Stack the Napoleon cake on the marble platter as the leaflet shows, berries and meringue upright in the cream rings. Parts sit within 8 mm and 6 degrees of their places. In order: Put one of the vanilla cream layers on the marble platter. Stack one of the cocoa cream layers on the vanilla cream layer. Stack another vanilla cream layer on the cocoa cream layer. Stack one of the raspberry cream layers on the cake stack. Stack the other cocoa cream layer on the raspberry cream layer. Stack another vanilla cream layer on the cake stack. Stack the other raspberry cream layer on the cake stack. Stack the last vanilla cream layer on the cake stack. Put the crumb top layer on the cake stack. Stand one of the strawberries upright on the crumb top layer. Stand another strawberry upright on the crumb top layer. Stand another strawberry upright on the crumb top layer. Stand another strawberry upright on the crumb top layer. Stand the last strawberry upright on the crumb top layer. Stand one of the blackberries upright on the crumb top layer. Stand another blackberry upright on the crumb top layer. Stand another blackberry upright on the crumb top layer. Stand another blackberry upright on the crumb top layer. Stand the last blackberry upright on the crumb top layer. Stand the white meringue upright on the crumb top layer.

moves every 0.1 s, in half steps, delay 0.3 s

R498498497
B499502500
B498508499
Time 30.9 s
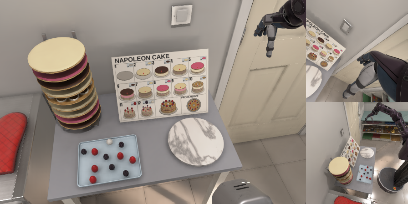C549 R576607399500600500497500600080t513490603i518589604m503590605r489590602l476588586e598594320

B496517498
B494526497
B492534497
R493498497 B490542496
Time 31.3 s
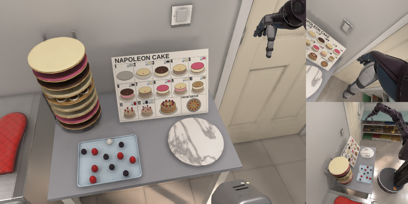C549 R575607398499600500497500600080t513490603i518589604m503590605r489590602l476588586e595594319

B488549495
B486554494
B485560493
B484565493
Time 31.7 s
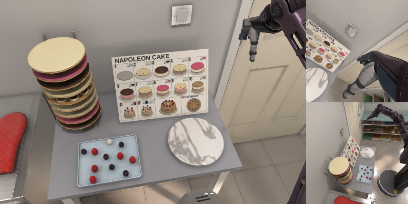C549 R561607394500600500498500600080t513490603i518589604m503590605r489590602l476588586e584594316

B484568493
B483570492
B482573492
B482572492
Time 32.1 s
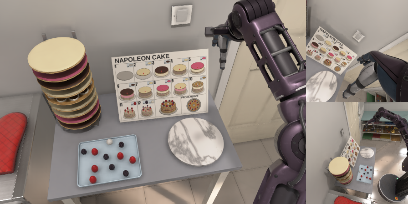C549 R535607385500600500500500600080t513490603i518589604m503590605r489590602l476588586e555594306

B483570493
B484569493
B484566493
B485562493
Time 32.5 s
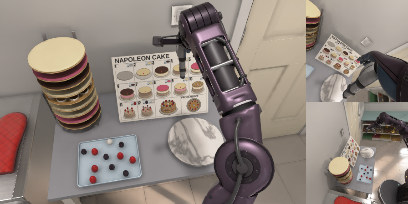C549 R512607378500600500502500600080t513490603i518589604m503590605r489590602l476588586e534594299

B486557494
B487551494
B489543495
B491536496
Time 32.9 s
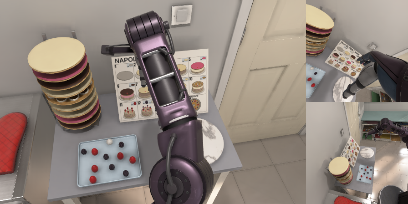C549 R485607370500600500504500600080t513490603i518589604m503590605r489590602l476588586e502594290

B493529497
B495520498
B497512499
hold
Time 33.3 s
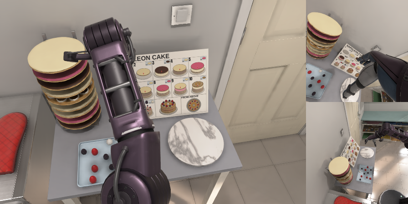C549 R471607366500600500505500600080t513490603i518589604m503590605r489590602l476588586e487594286

hold
hold
hold
hold
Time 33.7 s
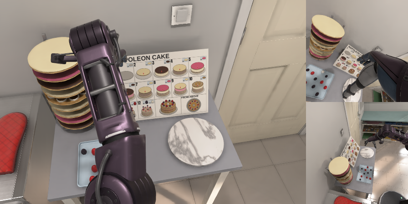C549 R468607365500600500506500600080t513490603i518589604m503590605r489590602l476588586e484594285

hold
hold
hold
hold
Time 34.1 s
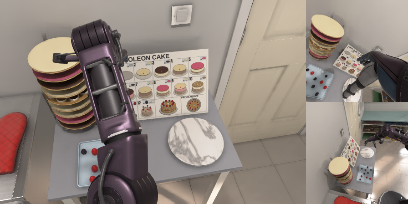C549 R469607366500600500506500600080t513490603i518589604m503590605r489590602l476588586e484594285

Rr500499500
Ri501500500r500485501l500495502
Ri502500500m501500500r501459492l503472506
Rm502500500r502448467l506450491
Rr502465458l505454466
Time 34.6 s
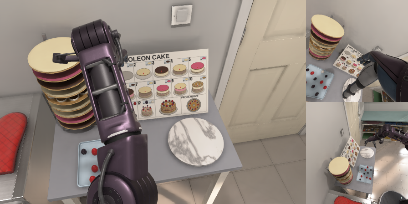C549 R469607366500600500506500600080t513490603i518589604m503590605r489590602l476588586e484594285

Rr501487466l501477462
Rl501496477
Rr500500494
Rt500504501i500495501m500495500l501500496
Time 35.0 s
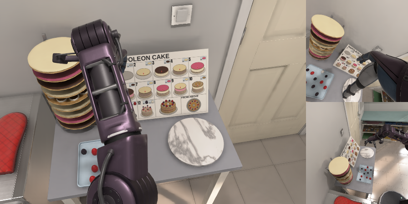C549 R469607366500600500506500600080t513490603i520589604m505590605r491535572l481536576e484594285

R493500497499496496500t500512501i500485501m500488500
R487504499501488490500t500512501m500488500r500500499
R479508502501478480500t500512500i500489500m500488500e488488496
R472512502500468471500t500512500i500489500m500488500e481482493
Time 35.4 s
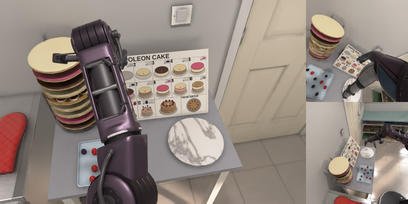C549 R469607366500600500506500600080t513490604i520587605m505588605r491534556l482532552e484594285

R465516502500458464500t500513500i500489500m500488500e481486496
R461518502501452458500t500512500i500489500m500488500
R462520504500450457500t500511500i500489500m500488500
R462520504500448457500t500509500i500494500m500495500
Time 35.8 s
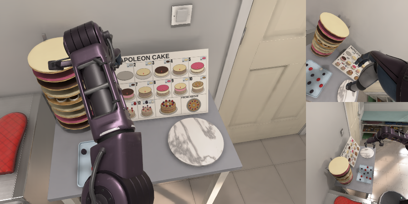C549 R465609366516599501488501599048t513509605i520568606m505570605r492534555l482533550e480592285

R462522501500448457500t500503500i500496500m500495500
R462522501500450457500m500499500
R464520500501450458500t500506499i500496499m500495499r500500499e491496501
R462520501501450458500t500502500i500500499m500499500r500500501
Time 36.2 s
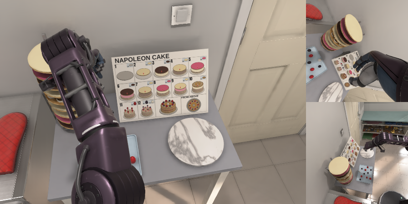C549 R459613368540591510458509591024t513520605i520557606m505558605r492534555l482533550e478592286

R464520500500450457500i500501500r500500501
R464522500498450458500
R465522502499450460500
R465522502501450458500
